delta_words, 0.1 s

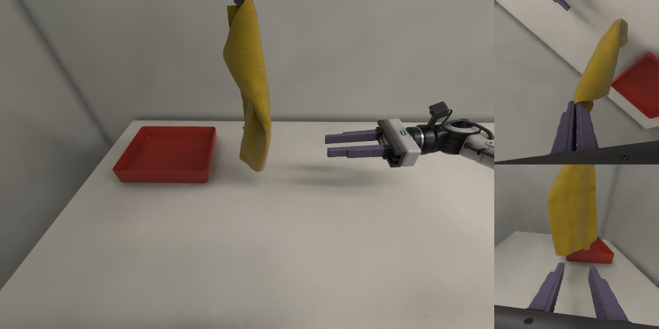R 218 323 392, -96 22 16, 17 0 99, 43. L -6 28 407, 12 75 65, -66 55 -51, 3. Base. Head 0 45. Camera 1306, 0 71 71, 100 0 0

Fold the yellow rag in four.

R down 2 near 3 close 3 L right 3 up 1 near 4 cw 7 tipleft 3 open 3 B500500500 E500500
